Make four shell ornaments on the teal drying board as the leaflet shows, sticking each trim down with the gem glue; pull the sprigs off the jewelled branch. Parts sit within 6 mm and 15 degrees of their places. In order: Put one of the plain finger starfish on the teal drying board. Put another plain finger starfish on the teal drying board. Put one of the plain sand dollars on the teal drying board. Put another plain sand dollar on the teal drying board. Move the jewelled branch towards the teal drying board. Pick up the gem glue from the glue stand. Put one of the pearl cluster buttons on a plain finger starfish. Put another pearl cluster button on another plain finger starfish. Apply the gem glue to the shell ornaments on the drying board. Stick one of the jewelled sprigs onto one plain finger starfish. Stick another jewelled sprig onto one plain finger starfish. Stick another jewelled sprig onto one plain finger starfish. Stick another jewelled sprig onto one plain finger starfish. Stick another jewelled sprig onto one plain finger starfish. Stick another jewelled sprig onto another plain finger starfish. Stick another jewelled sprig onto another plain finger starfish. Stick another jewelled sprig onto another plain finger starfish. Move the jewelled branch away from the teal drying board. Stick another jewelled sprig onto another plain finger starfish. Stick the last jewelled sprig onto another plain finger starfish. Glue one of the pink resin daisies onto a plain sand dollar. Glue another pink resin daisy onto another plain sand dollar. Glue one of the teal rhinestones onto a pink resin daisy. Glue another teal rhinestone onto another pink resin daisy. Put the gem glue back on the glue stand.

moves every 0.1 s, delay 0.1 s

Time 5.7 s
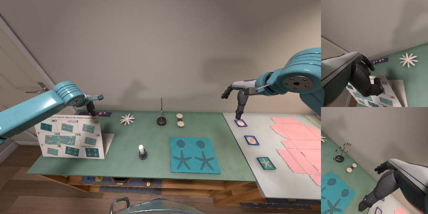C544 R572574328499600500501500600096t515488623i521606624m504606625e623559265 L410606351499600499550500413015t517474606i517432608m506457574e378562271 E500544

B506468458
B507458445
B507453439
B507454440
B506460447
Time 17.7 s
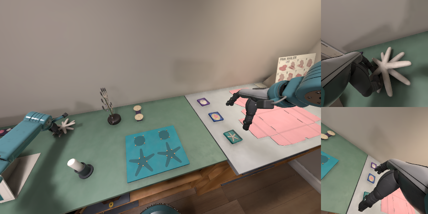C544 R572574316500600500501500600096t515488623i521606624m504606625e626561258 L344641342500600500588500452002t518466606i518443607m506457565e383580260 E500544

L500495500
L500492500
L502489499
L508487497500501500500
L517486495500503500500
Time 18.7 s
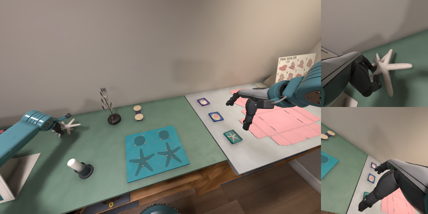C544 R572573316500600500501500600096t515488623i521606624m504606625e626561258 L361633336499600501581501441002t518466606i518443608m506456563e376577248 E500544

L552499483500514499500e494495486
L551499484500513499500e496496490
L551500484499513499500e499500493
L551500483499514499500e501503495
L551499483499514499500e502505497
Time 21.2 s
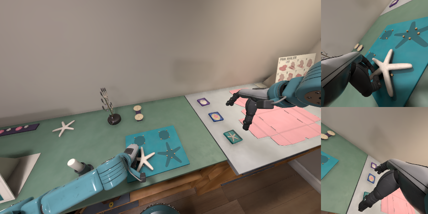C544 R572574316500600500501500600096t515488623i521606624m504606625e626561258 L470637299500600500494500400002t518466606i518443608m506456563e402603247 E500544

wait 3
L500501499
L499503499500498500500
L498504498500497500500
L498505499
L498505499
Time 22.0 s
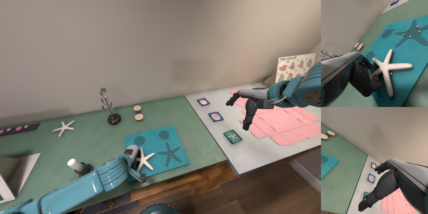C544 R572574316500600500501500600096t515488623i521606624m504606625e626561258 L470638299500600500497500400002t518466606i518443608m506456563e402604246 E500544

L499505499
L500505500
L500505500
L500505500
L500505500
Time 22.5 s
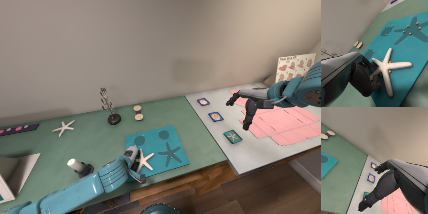C544 R572574316500600500501500600096t515488623i521606624m504606625e626561258 L469641299500600500497500400002t518466606i518443608m506456563e402604245 E500544

L500500500
hold
L500500500
hold
hold
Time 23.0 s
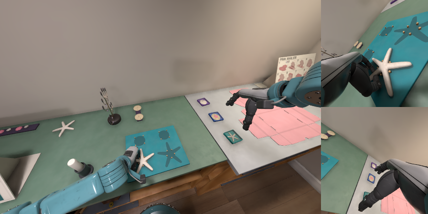C544 R572574316500600500501500600096t515488623i521606624m504606625e626561258 L469641299500600500497500400002t518466606i518443608m506456563e402604245 E500544

hold
Lt500496498i501505497
Lt500499500i500501500
Lt500501500i500499500
Lt500502500i500498500
Lt500503500i500498500
Lt500503500i500497500
Lt500507501i499491500m500501504
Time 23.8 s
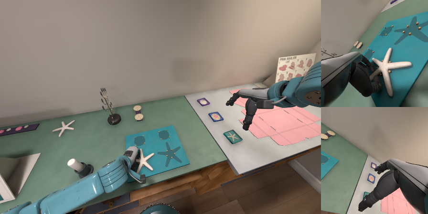C544 R572574316500600500501500600096t515488623i521606624m504606625e626561258 L469641299500600500497500400007t518469606i518440608m506456563e402604245 E500544

Lt499505500i498490499m500500506
Lt499502500i498492500m500499507
Li499497500m500500506
Li500501500m500501505
Li500502500
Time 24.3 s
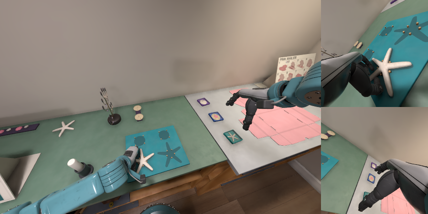C544 R572574316500600500501500600096t515488623i521606624m504606625e626561258 L469641299500600500497500400015t517473606i517431607m506456572e402604245 E500544

Lm500500502
hold
hold
L499491500
L496483501500498500500
L483482506500493500500
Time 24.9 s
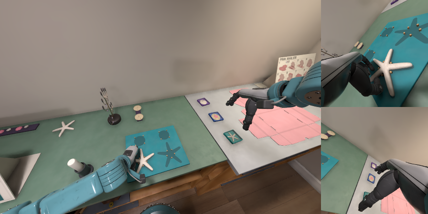C544 R572574316500600500501500600096t515488623i521606624m504606625e626561258 L468637299500600500498500400014t517473606i517432607m506456574e401603245 E500544

L469485511500487500500t500501500
L454491516500481500500
L445495519500477500500e478485495
L440497520499475500500e478484495
L439497521500474500500e481486495
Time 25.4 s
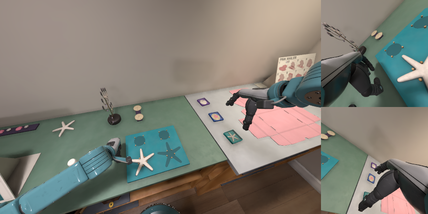C544 R572574316500600500501500600096t515488623i521606624m504606625e626561258 L447633307500600500528500404015t517474606i517432607m506456574e394599244 E500544

L438498521500474501500e485488497
L438498521500474501500e488489499
L439498521500474501500e490490502
L439497520500474501500
L439497521500474500500
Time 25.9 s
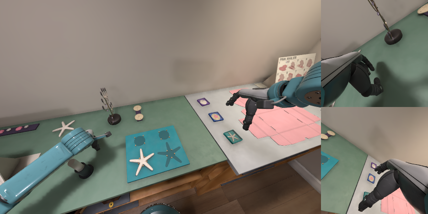C544 R572574316500600500501500600096t515488623i521606624m504606625e626561258 L414632318501600499570499429015t517474606i517432607m506456574e386592243 E500544

L438498521500474500500
L438498521501474501500
L439497521500474501500
L440497521500475501500
L441498521500475501500e505490530
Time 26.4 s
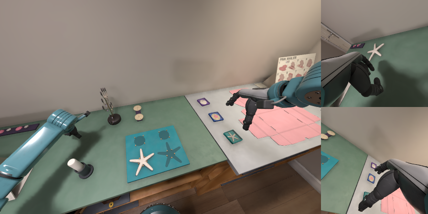C544 R572574316500600500501500600096t515488623i521606624m504606625e626561258 L380630330501600499595498470015t517474606i517432607m506456574e386590250 E500544

L444498519500476501500e506487533
L449499518501479502500e508486534
L458503515501483502500
L468507511500487502500
L482512507500493501500
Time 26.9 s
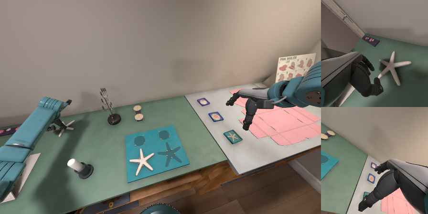C544 R572574316500600500501500600096t515488623i521606624m504606625e626561258 L354631339501600500600499509015t517474606i517432607m506456574e390583267 E500544

L493513504
L498509502
L500504501
hold
hold
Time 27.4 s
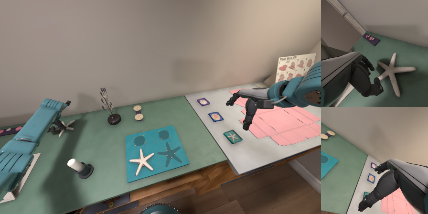C544 R572574316500600500501500600096t515488623i521606624m504606625e626561258 L350635340501600500599499513015t517474606i517432607m506456574e393581273 E500544

hold
L500501500
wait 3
L500501501
L500503501
L500505501
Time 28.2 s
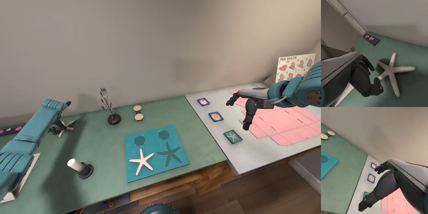C544 R572574316500600500501500600096t515488623i521606624m504606625e626561258 L350635340501600500599500513015t517474606i517432607m506456574e393581273 E500544

L500506501
L500505501
L500505502
L500506502500500501500
L500506501
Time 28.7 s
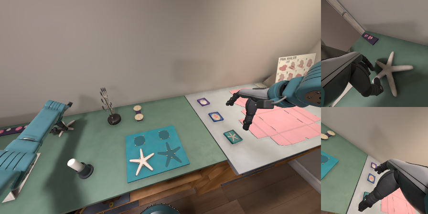C544 R572574316500600500501500600096t515488623i521606624m504606625e626561258 L350639341500600500599500513015t517474606i517432607m506456574e395581274 E500544

L500506501
L500505501
L501505501
L500506500
L500506501
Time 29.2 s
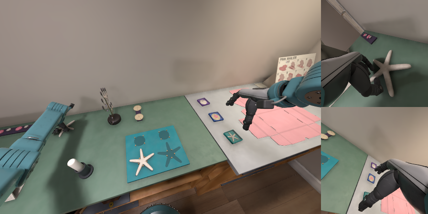C544 R572574316500600500501500600096t515488623i521606624m504606625e626561258 L350642342500600500599500513015t517474606i517432607m506456574e397582275 E500544

L500506501
L500505500
L500505500
L500507500i500499501
L500500500
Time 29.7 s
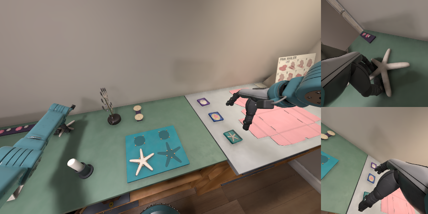C544 R572574316500600500501500600096t515488623i521606624m504606625e626561258 L350644342500600500599500513015t517474606i517433607m506456574e397581277 E500544

hold
hold
hold
hold
hold
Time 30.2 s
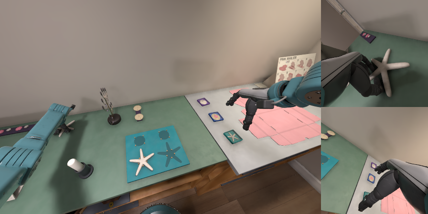C544 R572574316500600500501500600096t515488623i521606624m504606625e626561258 L350643342500600500599500513015t517474606i517432608m506456574e397581276 E500544

Lt501495500i500505500
hold
hold
Li500505500
Lt500499500
L500501500t500498500i501505500
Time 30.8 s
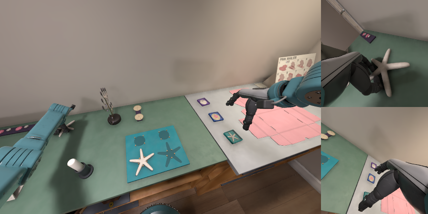C544 R572574316500600500501500600096t515488623i521606624m504606625e626561258 L350643342500600500599500513006t518469606i518439607m506456574e397581276 E500544

Lt500497500i501505500
Lt500497500
Lt500499499i500501499
L501502500t500496497i500504497m500500498
Lt501492496i501507496m500500497
Lt501492496m500500497
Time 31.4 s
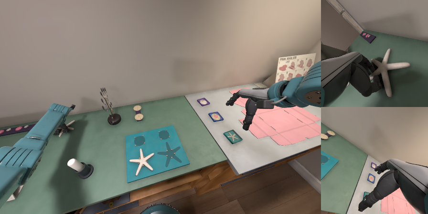C544 R572574316500600500501500600096t515488623i521606624m504606625e626561258 L350644342500600500599500513003t518467606i518442607m506456573e397582276 E500544

L500501500t501492497i501508497m500500497
Li502509497m500500497
Lm500500497
Lt501492496m500500497
hold
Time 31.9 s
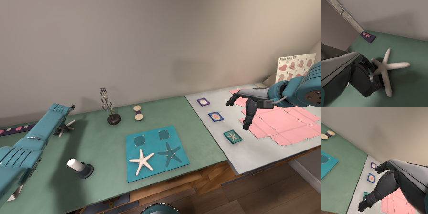C544 R572574316500600500501500600096t515488623i521606624m504606625e626561258 L350644342500600500599500513002t518466606i519442607m507456568e397582276 E500544

Lm500500497
hold
L500499500m500500497
L500496500
L500492500
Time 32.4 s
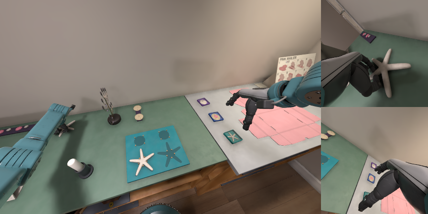C544 R572574316500600500501500600096t515488623i521606624m504606625e626561258 L350643342500600500599500513002t518466606i520442608m507456564e397582276 E500544

L500488500i501508495m500499499
L501485496500501500500
L504481489500503500500
L509478479500507500500
L514476468500511500500
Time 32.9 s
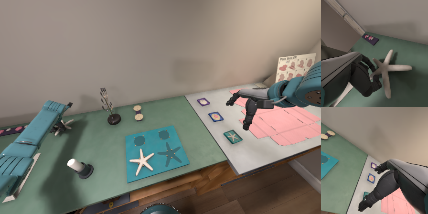C544 R572574316500600500501500600096t515488623i521606624m504606625e626561258 L352635338499600500600501510002t518466606i520442608m507455563e393583271 E500544

L518476459500514499500
L520477455500516499500
L525479455499516499500e474488445
L533482459499516499500e480485452
L541487467499516499500e488489463
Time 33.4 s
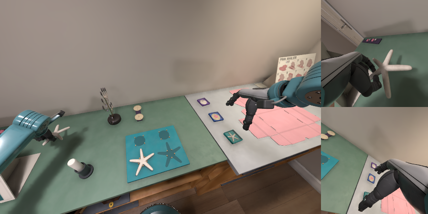C544 R572574316500600500501500600096t515488623i521606624m504606625e626561258 L365622314499600501598501479002t518466606i520442608m507455563e377581237 E500544

L548493475499516500500e496496476
L553499485499516500500e501503489
L555504494499516499500e505509501
L556507501499516499500e510514509
L556509506500516499500e514518515
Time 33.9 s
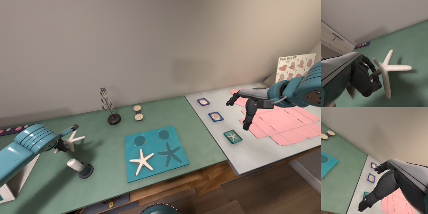C544 R572573316500600500501500600096t515488623i521606624m504606625e626561258 L390621307499600500589501454002t518466606i520442608m507455563e376582231 E500544

L555510509500516499500e517520518
L555512511500516499500e520522520
L554512512500516499500t502492497e523521520
L554512511500516499500e524520519
L554510509500516499500e525518519
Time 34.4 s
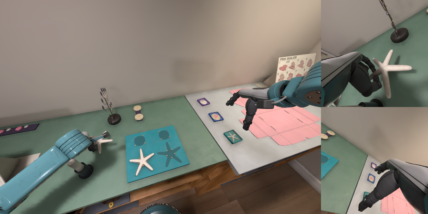C544 R572573316500600500501500600096t515488623i521606624m504606625e626561258 L419627312500600500571500430002t518466606i520442608m507455563e386593241 E500544

L555509508500516500500e526516519
L555508507500516500500
L555507505500516499500
L556506503500516499500
L556504501501516499500
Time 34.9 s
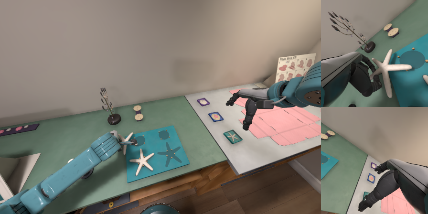C544 R572574316500600500501500600096t515488623i521606624m504606625e626561258 L452632315499600500545500410003t519466606i520443608m507455563e405603253 E500544

L556502499501516499500e528507516
L555500496500516500500e528505517
L555497493500516500500e530505515
L555496491500516499500e531504513
L553496490500516499500
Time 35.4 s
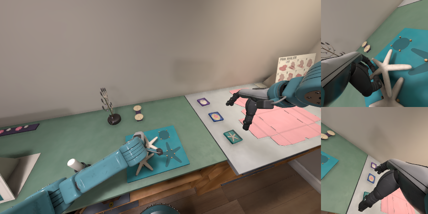C544 R572574316500600500501500600096t515488623i521606624m504606625e626561258 L480632313499600500519501402003t519466606i520443608m507455563e418606259 E500544

L549496491500515499500
L543499492500512499500
L535505493500509499500
L523510495500506500500
L511512497500504500500
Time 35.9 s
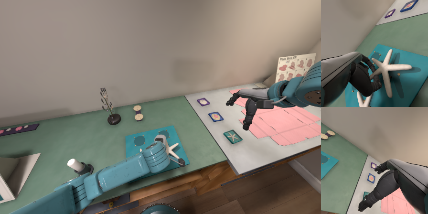C544 R572574316500600500501500600096t515488623i521606624m504606625e626561258 L502633308500600501496501400003t519466606i520443608m507455563e434607263 E500544

L503511499
L500507500
L500503500
hold
hold
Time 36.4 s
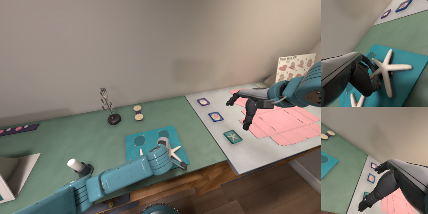C544 R572574316500600500501500600096t515488623i521606624m504606625e626561258 L504637308500600501494501400003t519466606i520443608m507455563e435608262 E500544

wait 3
L500501500500498500500
L500503500499496500500e502500501
L501504500499496500500
L500505500
L500506500
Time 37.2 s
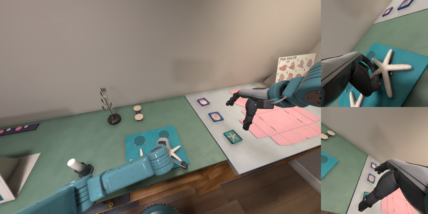C544 R572574316500600500501500600096t515488623i521606624m504606625e626561258 L504638308500600500498500400003t519466606i520443608m507455563e436608262 E500544

L500506500
L500505500
L500505500
L500505500
L500505500
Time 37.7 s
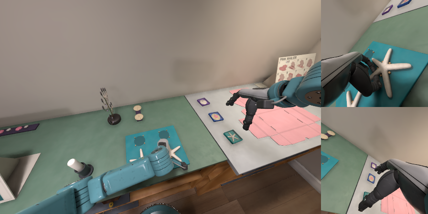C544 R572573316500600500501500600096t515488623i521606624m504606625e626561258 L504641308500600500499500400003t519466606i520442608m507455563e435608261 E500544

L500500500
hold
L500500500
hold
Lt503492496i500509495
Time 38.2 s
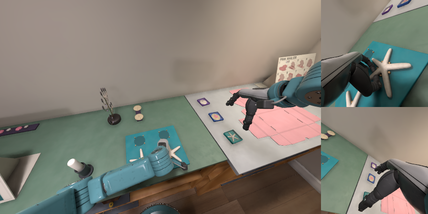C544 R572574316500600500501500600096t515488623i521606624m504606625e626561258 L504641308500600500499500400003t519466606i520442607m507455563e435608261 E500544

hold
Lt501495498i500505497
Lt500499500i501501500
Lt500501500i501499500
Lt500502500i501499500
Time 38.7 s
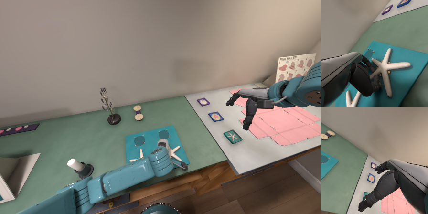C544 R572573316500600500501500600096t515488623i521606624m504606625e626561258 L504641308500600500499500400004t519467607i519441608m507455563e435608261 E500544

Lt500502500i501498500
Lt500503500i501497500
Lt499507500i499492500m500501503
Li499491500m500501507
Lt499503500i497492500m500501508
Lt499499500i498496500m500500506
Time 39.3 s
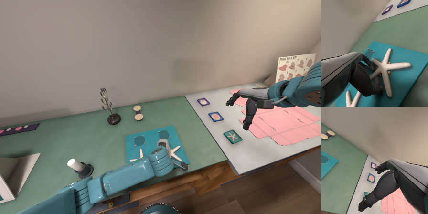C544 R572574316500600500501500600096t515488623i521606624m504606625e626561258 L504641308500600500499500400014t518474606i519434607m507456566e435608261 E500544

Lt499500500i497498500m500500505
Lt500497499i500504499
Lt500494498i501508498m500500499
Lt501491497i502510497m500500497
Lt500501501i500499501m500500501
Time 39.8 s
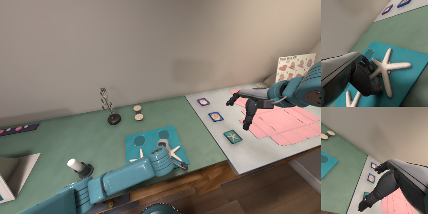C544 R572574316500600500501500600096t515488623i521606624m504606625e626561258 L504641308500600500499500400012t518472606i518434606m507457573e435608261 E500544

R501503502500499500500t500504501i500496501m500496500 L500497500
R504509506500497500500t500510501i500490501m500490500 L500489500
R509517510500494500500t500511501i500488501m500488500 L496484498499502500500
R513526516500491500500t500512500i500489500m500488500 L487485495496507502500
R516535521500488500500t500506501i500497500m500498500 L475490489493513503500
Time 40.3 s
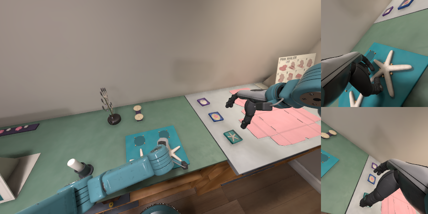C544 R574577319500600500496500600085t515497624i521596626m504598625e627562255 L504637307500600499498499400013t518472607i518433607m507457574e435608262 E500544

R519543526500485500500t500501500m500499500 L463495480491518503500
R522548529501483500500t500503500i500499500m500499500 L454497474490522502500e443489492
R523551531501482500500t500516500i500490501m500493500 L450493475491525501500e435481491
R523550530501482500500t500499500i500500499m500499500 L453487485494528499500e436472493
R521546528500484500500t500503500i500498500m500498500 L464480504497530496500
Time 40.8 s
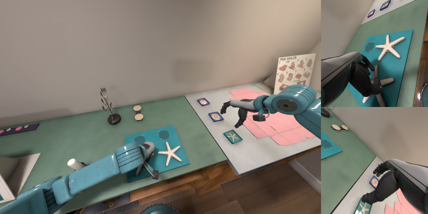C544 R585603334500600500465500594063t515510625i521587626m504590625e626568249 L481632296492599486459484410013t518473607i518433607m507457574e404599259 E500544

R518540525500486500500t500494499i500503499 L476474522500529495500
R515534521501488500500 L488472534503525494500
R512527517501490499500 L495473537505521494500
R509520512501493499500 L497475532506517495500
R506513508500496500500 L497479524506514496500
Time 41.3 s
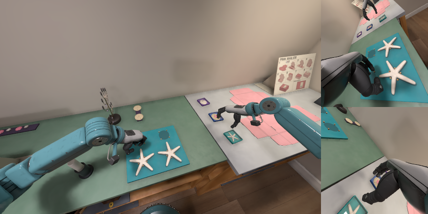C544 R594621345500600500446500584069t515505624i521589625m504589625e620575256 L472620308495600492423491436013t518473607i518433607m507457574e393587265 E500544

R503506503500498500500 L497483516505511496500
L497488509504508497500
L498494504
hold
hold
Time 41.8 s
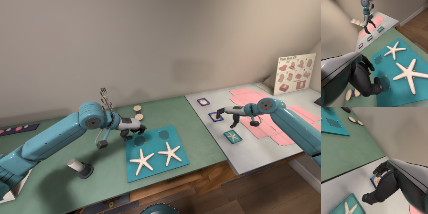C544 R595624347500600500442500582070t515505624i521589625m504589625e619576258 L471612316500600500413500451013t518473607i518433607m507457574e391582269 E500544

hold
B500499504
B499497511
B498495520
R500500500 B498493530
